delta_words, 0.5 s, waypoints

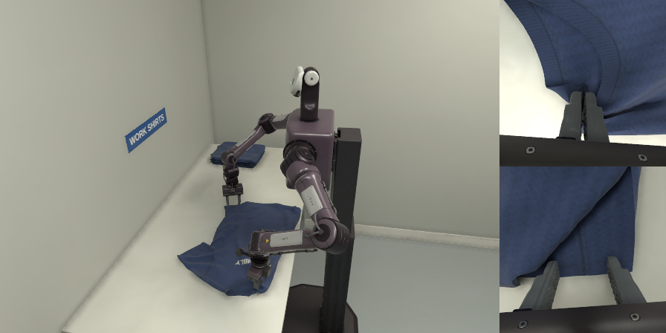R -133 1094 1621, 0 100 0, -99 0 -16, 52. L -13 1079 1016, -9 99 5, 47 0 88, 3. Base. Camera 1909, -2 47 88, 100 4 0

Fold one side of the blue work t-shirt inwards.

R near 1 close 7 L right 0 tipaway 0 close 3 B500500500
